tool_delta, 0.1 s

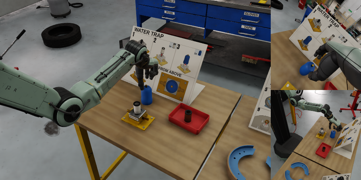R 2 697 933, 0 100 0, 41 0 91, 68, tips 19 13 149, 31 100 150, 8 100 150, -13 48 79. Camera 824, -4 62 78, 100 7 0

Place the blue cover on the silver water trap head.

R500500531500500500494t500501500i500499500m500499500r500500501
